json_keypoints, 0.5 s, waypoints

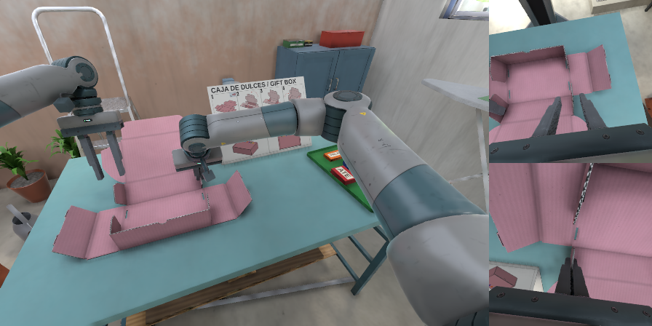R 690 -78 849, 48 -1 -88, 3 100 0, 2. L 691 163 933, -29 1 -96, 3 100 0, 44. Base. Head -21 37. Camera 134 -30 1313, 74 -28 -61, -35 -94 0
{"right": {"points": [632.3, -76.7, 954.9, 689.2, -89.4, 849.4, 689.9, -67.1, 849.4]}, "left": {"points": [725.3, 162.4, 1047.4, 691.6, 194.8, 932.4, 689.6, 131.2, 932.7]}, "base": [0.0, 0.0, 0.000], "head": [-0.360, 0.650]}

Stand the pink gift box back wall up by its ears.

{"right": {"points": [613.1, -75.8, 943.3, 683.2, -88.1, 846.1, 683.9, -68.1, 846.2]}, "left": {"points": [725.6, 162.0, 1046.2, 692.0, 194.9, 931.3, 690.1, 130.7, 931.4]}, "base": [0.0, 0.0, -0.001]}
